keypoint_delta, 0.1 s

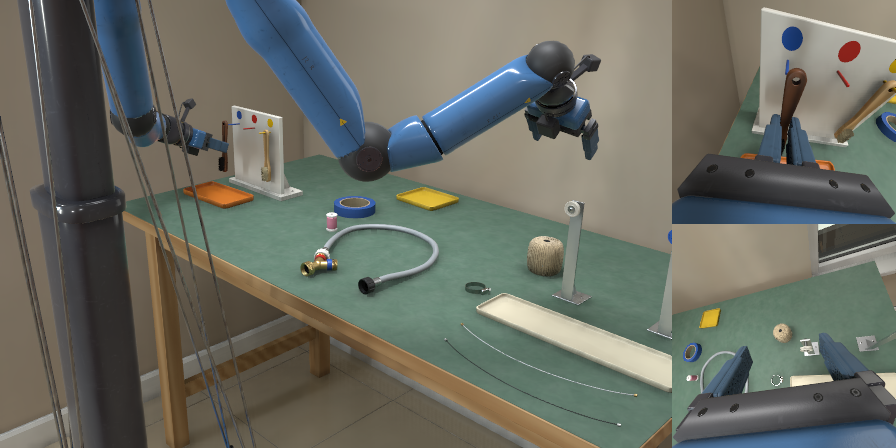R 419 329 1311, 36 70 61, 75 18 -64, 94. L -329 531 2046, 67 41 62, 68 -1 -73, 13. Base. Camera 666, 0 35 94, 100 0 0

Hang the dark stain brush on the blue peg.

R500500500 L501504511490501511507500491 B500500500
